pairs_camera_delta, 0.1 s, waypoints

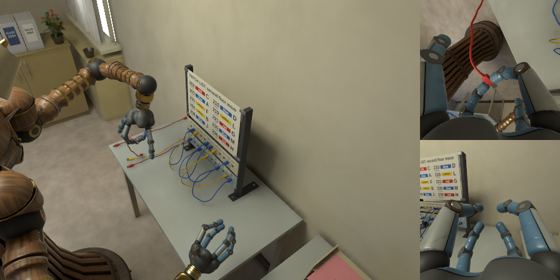R 60 348 1127, 62 -67 40, 65 73 21, 50, tips 0 -34 179, 35 0 179, 0 35 179, -35 0 179. L -342 12 1323, -29 85 45, 61 -20 77, 9, tips 0 14 162, 115 0 177, 0 -15 162, -118 0 177. Base. Camera 2049, 2 -76 -65

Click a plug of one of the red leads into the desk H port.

R: position x=-4 y=-2 z=+3 rotation rx=+0.0 ry=+0.0 rz=+0.1 grip=-1 index index_x=+0 index_y=+0 index_z=+0 ring ring_x=+0 ring_y=+0 ring_z=+0 | L: position x=+18 y=-10 z=+28 rotation rx=+7.6 ry=-18.0 rz=-11.5 grip=-9 thumb thumb_x=+0 thumb_y=-8 thumb_z=-6 index index_x=+0 index_y=+0 index_z=+0 middle middle_x=+0 middle_y=+14 middle_z=-10 ring ring_x=+0 ring_y=+0 ring_z=+0 | base forward=+0 left=+0 turn_left=+0.0
